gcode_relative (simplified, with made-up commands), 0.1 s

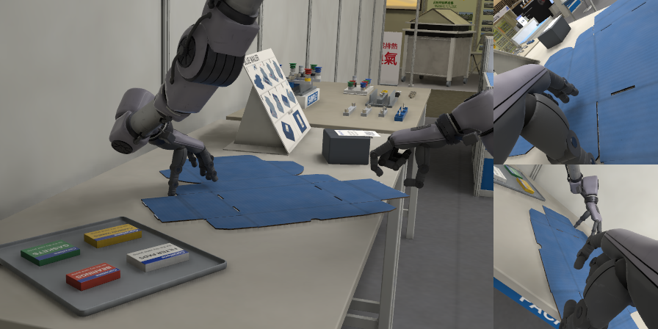R 192 -112 895, 21 23 -95, 65 69 31, 28, tips 15 17 108, 24 76 110, 5 44 74, -11 40 66, -27 37 59. L 514 177 841, 5 -16 -99, -23 96 -17, 96, tips 14 11 123, 26 -102 125, 5 -102 126, -16 -102 122, -39 -99 104. Base. Camera -779 799 1242, 84 -49 -24, -50 -87 3

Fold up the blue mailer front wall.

T1 G91 G1 X0.0 Y0.0 Z0.0 A0.0 B0.0 C0.0 S27.7
T2 G91 G1 X-3.5 Y-0.8 Z-0.2 A0.0 B0.2 C0.5 S95.1
